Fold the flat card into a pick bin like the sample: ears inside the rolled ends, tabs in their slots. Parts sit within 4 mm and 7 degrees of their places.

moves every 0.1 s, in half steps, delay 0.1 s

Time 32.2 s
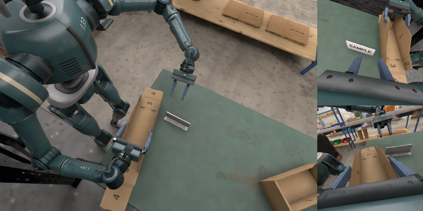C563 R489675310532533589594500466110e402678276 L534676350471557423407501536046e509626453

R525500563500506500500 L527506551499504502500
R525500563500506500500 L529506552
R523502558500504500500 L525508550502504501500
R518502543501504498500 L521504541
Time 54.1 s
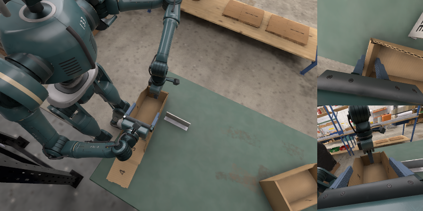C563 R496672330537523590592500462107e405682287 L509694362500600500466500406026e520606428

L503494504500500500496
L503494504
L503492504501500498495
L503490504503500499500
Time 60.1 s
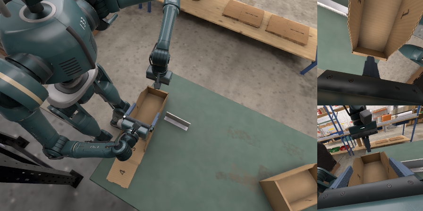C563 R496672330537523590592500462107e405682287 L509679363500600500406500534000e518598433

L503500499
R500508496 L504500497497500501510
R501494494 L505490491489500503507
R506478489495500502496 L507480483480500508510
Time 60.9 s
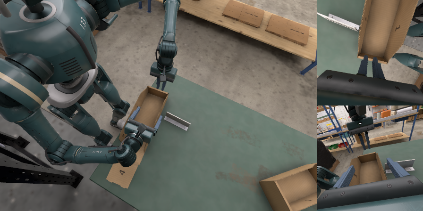C563 R503667319535532588593500463091e414677278 L513672357491596474406500534015e515601443

R545500411483498507500e554460459 L514476469467500512500
R536504408484498505485 L513484468467500512505
R526510405484498505500 L509492462467500512500
R516520406481498506485 L505496457467500512506
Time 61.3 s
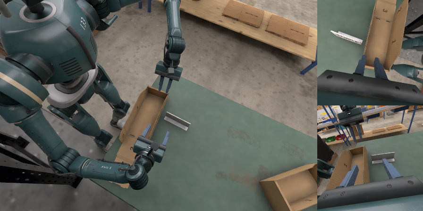C563 R511668298532544584593500464067e424668268 L516668350482585451406500534025e514606449

R498538415481498506500 L503498456468500513500
R483550421483498507487 L502500458468500513504e500530500
R482544440488498505500 L500500462470500509500
R487530461492500502500 L502498467473500508500
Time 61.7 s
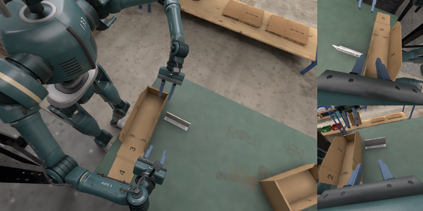C563 R509677282528555579594500466046e424662262 L516668340476570433406500534035e514613449

R492516482495500502500 L503500481
hold
L498500499
hold
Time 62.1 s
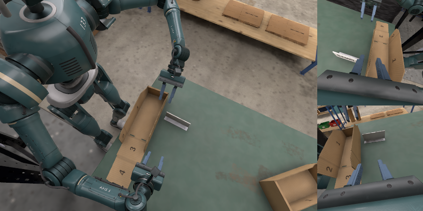C563 R508679279528557577594500466046e423662261 L517667338474565428406500534035e514616448

R502500501
hold
R500518504 L500512500
R498550512500502500500 L496536500500502500500
R497568519e488526523 L494548499499502502487
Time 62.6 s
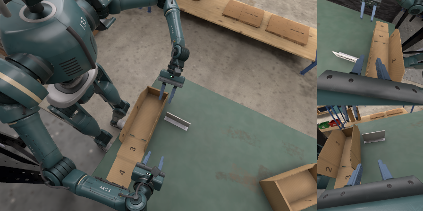C563 R508681280528557577594500466046e422663262 L517669338474565428406500534035e514618448

R498564517500502500500e490524524 L496540500
R499544511 L497526501500502500478
R500522504 L496514500
R496508503 L497508501500500500486
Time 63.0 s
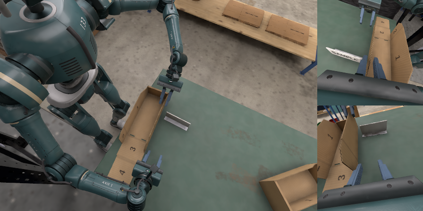C563 R507693283529557577594500465046e421667265 L516677338473564429407500536010e513621447

R493504505
R482508513 L499504502
R463514526 L499506502
R454512543 L499508502
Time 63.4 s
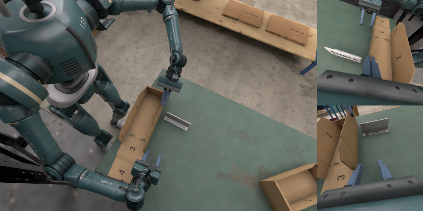C563 R503695286529557577594500465045e416669266 L515677338473564428406500535002e513621447

R459506560 L499510502
R480504571
R506504574e499522531
R529504561
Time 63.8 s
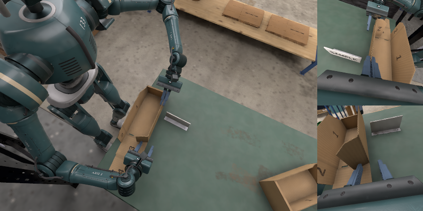C563 R498696298529558577594500465046e409674270 L515677338472564429407500536002e513621447

R543500539
R541498517
R527500505
R514500499
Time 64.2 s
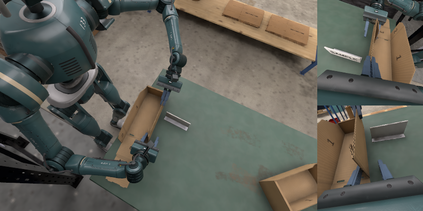C563 R505696305528557577594500465046e416674273 L515677338473564428406500535002e513621447

hold
hold
hold
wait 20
R483500477
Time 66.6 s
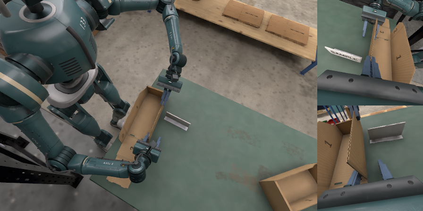C563 R506696305529557577594500465046e417674273 L515677338473564428406500535002e513621447

R462500452
R453500427
R451498417e460488469
R441496423e451490474
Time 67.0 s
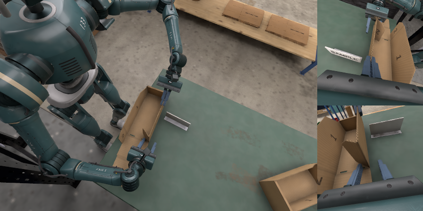C563 R497696291529557577594500465046e409672267 L515677338473564428406500535002e513621447

R427496441499500502490
R413496476496500503500
R404500505494500503491
R402502527489500503500e398492504
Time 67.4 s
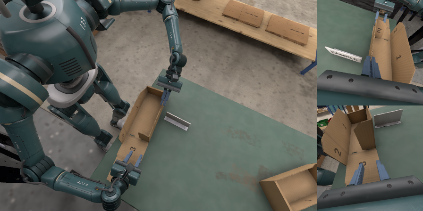C563 R481695284529559576593500464032e391670263 L515677338473564428406500535002e513621447

R403500537486500504495e401486511
R422500549486500506500e419486511
R445502557488498505512e445490514
R487506554499498502500
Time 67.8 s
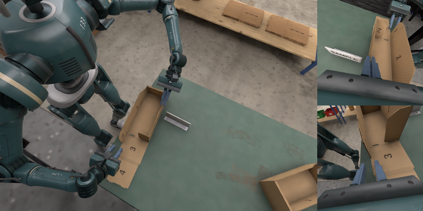C563 R462695293527567569593499464028e373667266 L515677338473564428406500535002e513621447

R524508544513500498513
R548506528519500494500
R558504522520500492500
R558502536
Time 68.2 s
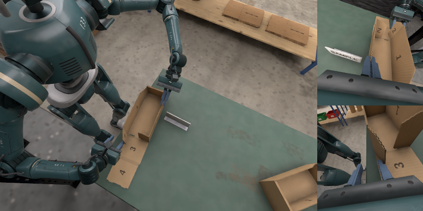C563 R467696301528560574593500464045e379672270 L515677338473564428406500535002e513621447

R552502551503500499495
R537500554
R520500552502500501482e521518525
R507500538
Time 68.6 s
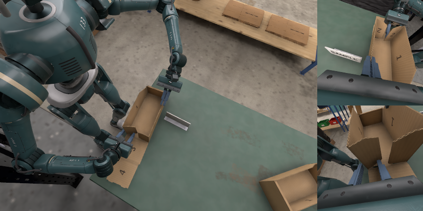C563 R477696312529558576593500464036e387676274 L515677338473564428406500535002e513621447

R500500521500500500480
R498502508
hold
hold
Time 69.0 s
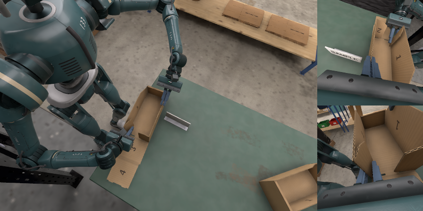C563 R477696316529557576593500464012e387677276 L515677338473564428406500535002e513621447

R500502500500498500497
R500502500500498500497
hold
R500502500500500500497
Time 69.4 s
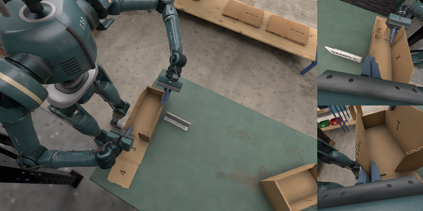C563 R477696316529557577594500465009e387677276 L515677338473564428406500535002e513621447

hold
hold
hold
hold
hold
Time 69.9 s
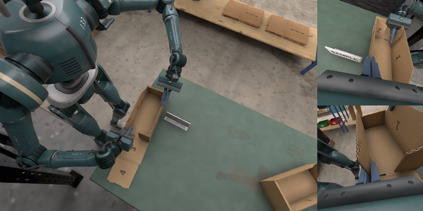C563 R477696316530557576593499464007e387677276 L515677338473564428406500535002e513621447

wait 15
R501502498501498503510
R500502496501498503520
R495500484
R490500468
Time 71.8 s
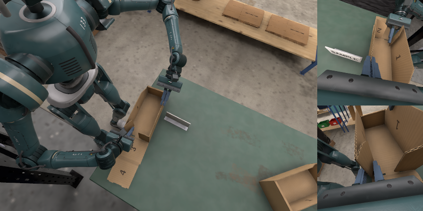C563 R476696314529557577593500464028e387677275 L515677338473564428406500535002e513621447

R482500445 L497510501500502500500
R476498426501502503500 L499508502497502501500
R479490421503508511500e483480473 L501500507492500502500
R487486427508514520495 L503494511486500506500
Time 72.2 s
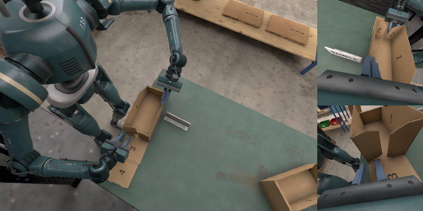C563 R472695300529557577592504462027e382672269 L515677339473563427406500535002e513622448

R494482435509518525500 L503492511486500506500
R495480436509518525492 L502496508489500503500
R495480436509520525500
R495480436511520526496
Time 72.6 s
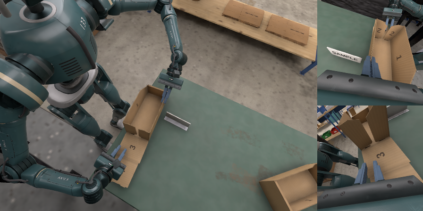C563 R470691285529557577583524450019e382668263 L516676340471557423406500535002e511624451

R495480438511518526500
R495480436508520527497e510482478
R495482436508520527500
R495482436509520525497
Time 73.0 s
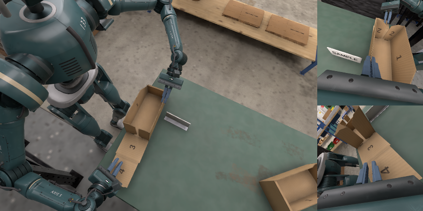C563 R469686271529557577568544441012e384664258 L516675340471557423406500535002e511625452

R494488435509520525500
R493496437511518526500
R490504438511518526500
R490512438509518525493
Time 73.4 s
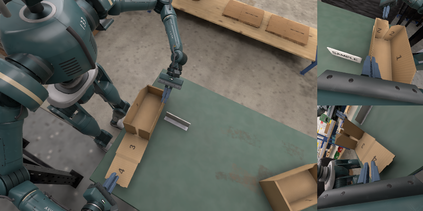C563 R466685255529557577546562437003e387659253 L516676340471557423406500535002e511624452

R492512443507518524500
R493510453507516522500e507474479
R495506470e502478483
hold
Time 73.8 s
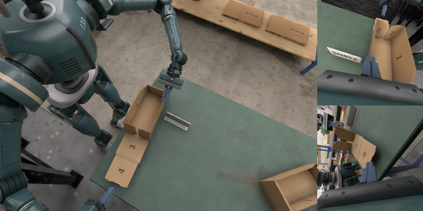C563 R465687247529557577532570436000e388654249 L516676340471557423406500535002e511625452

R499502502500500500500
hold
R502506501499502502500
R503528506502506508500
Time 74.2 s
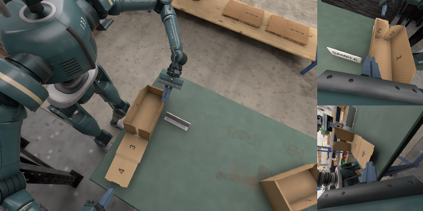C563 R465688247529558576531570435000e388654249 L516675340471557423406500535002e511625452

R503550515507512517500
R504548522508516523500
R505532528509518525500
R512516536510518524500
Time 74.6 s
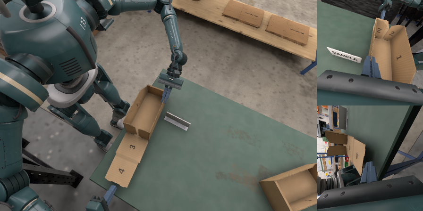C563 R466697252529557577513577438000e388657251 L516676340471557423406500535002e511624452

R515504540508518523500 L499504497500500500500
R513492530508518523500 L497510494506500497500
R509482516508518523500 L497516489512500495500
R506470510508516523500 L497518489511500497500
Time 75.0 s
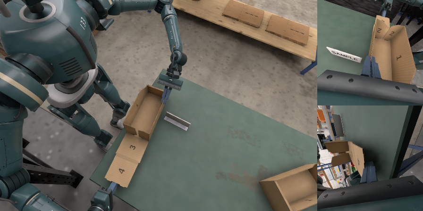C563 R469695258529557577488582443000e387658252 L516677339473563427406500535002e512622449

R505462507506512519500 L497514494506502497500
R508448511503508511500
R508438518503504504500 L498510499
R511436526e498492495
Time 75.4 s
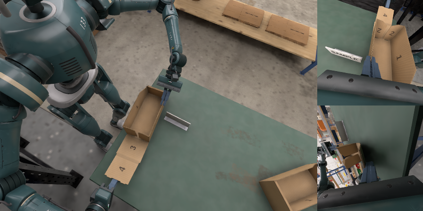C563 R470684261529558576480582446000e386654250 L515677338473564428406500535002e513622448

R514436537500500500510e504496497
R519436549
R522442557502500501520
R524454565
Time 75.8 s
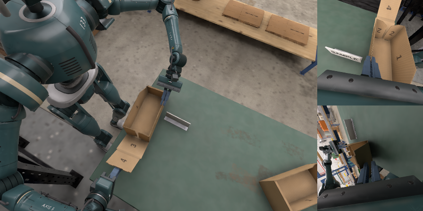C563 R474671271529558576479582446018e387653249 L515677338473564428406500535002e513621448

R526470571501498498516
R528484571
R528494574502500501512
R529504577
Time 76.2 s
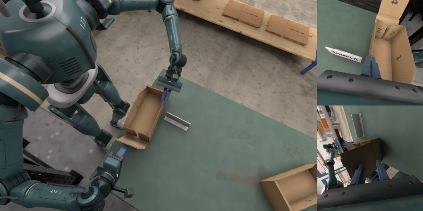C563 R480666287529558577480582446041e393656250 L516677338473564428406500535002e513621448

R531510578e535530523
R528512574
R525512563
R515508535
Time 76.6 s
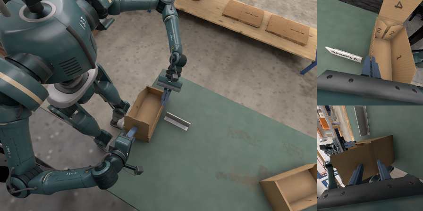C563 R486668303528558577479582446041e400662255 L516677338473564428406500535002e513621448

R505502512
R502500501
hold
R502502501500500500511
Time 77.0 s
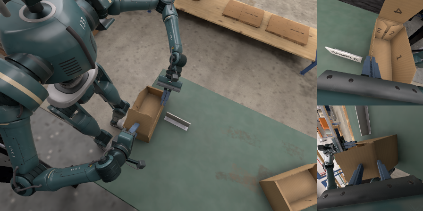C563 R486669304529557577479582446041e401662255 L515677338473564428406500535002e513621448

R503510504
R502518508500500500519
R504524509
R503526511500500500518
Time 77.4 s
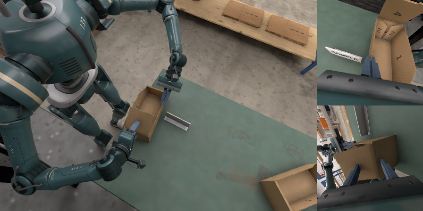C563 R487671306529557577480582447066e400663256 L515677338473564428406500535002e513621448

R503528511497500501500
R505528512492500502500
R503530511483500507500
R504530509475500509500
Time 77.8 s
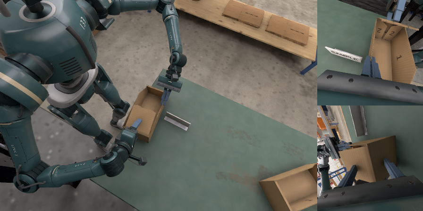C563 R487678308527565571477576439079e401664257 L515677338473564428406500535002e513621448

R502532508468500513500
R503528506468500513492
R503524504468500513500
R501522498467500512484
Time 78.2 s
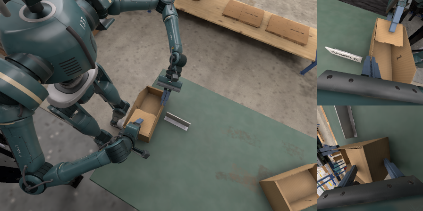C563 R488683309521581556471559425071e409662256 L515677338473564428406500535002e513621448

R502522501467500512500
R502524501468500513490
R500528496468500513500
R499530497469500511490
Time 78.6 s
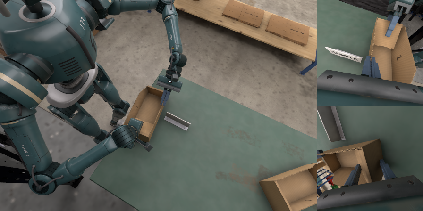C563 R487688307511595530466532411050e418660257 L515677338473564428406500535002e513621448

R499528493469500511487
R498526492474500511490
R498518492479500509487
R498508492483500507490e523482494
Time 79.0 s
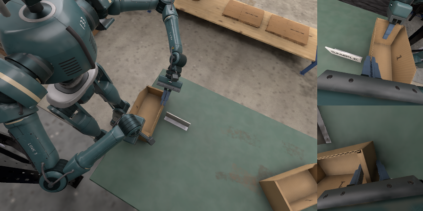C563 R486692305504599512465513407029e425658258 L515677338473564428406500535002e513621448

R498500495484500505490e525476491
R497496489483500507490
R498494492488500505490e519480494
R498492495494500503490
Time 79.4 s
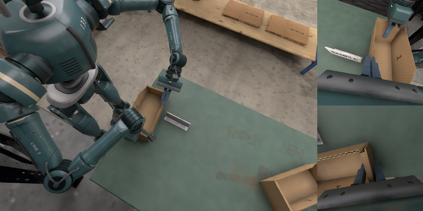C563 R486691304501600501465502406019e429654257 L515677338473564428406500535002e513622448

R500490496497500501490e509480491
R502490501e509480491
R503492504500500500497
L498512499503500499500
